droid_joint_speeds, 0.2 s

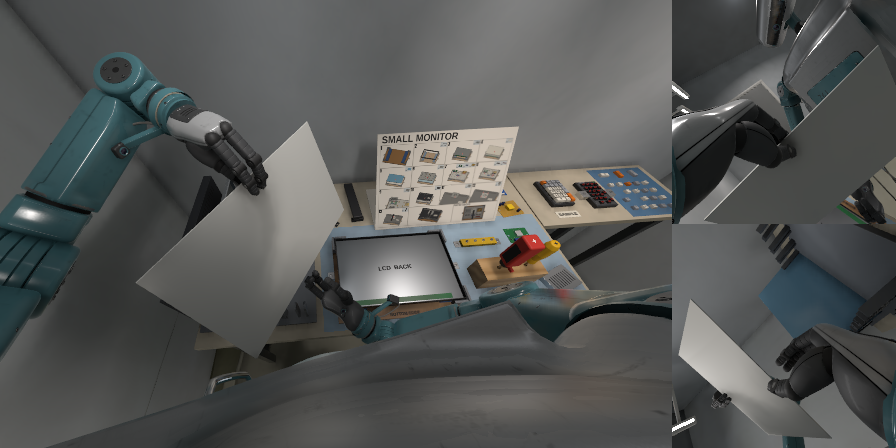R joints 20 26 -94 75 -128 -76 -27, 293 -44 230, 30 30 91, 64 65 -42, 24, tips 15 27 125, 21 66 126, 4 67 125. L joints 66 18 -48 73 133 -101 -70, 371 34 461, -44 -44 -78, 55 56 -62, 0, tips 16 -42 124, 21 -52 125, 4 -51 125. Torso joints 476. Base. Head -16 54. Camera 94 -20 715, 56 -16 -81, -27 -96 0

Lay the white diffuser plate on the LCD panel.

[0.00, 0.00, 0.00, 0.00, 0.00, 0.00, 0.00, 0.74, 0.000, 0.000, 0.000, 0.000, 0.000, 0.000, 0.000, 0.000, 0.000, 0.00, 0.00, 0.00, 0.01, 0.00, 0.00, 0.00, 1.00, 0.000, 0.000, 0.000, 0.000, 0.000, 0.000, -0.002, -0.009, 0.004, 0.000, 0.000, 0.000, 0.00, 0.00, 0.00]
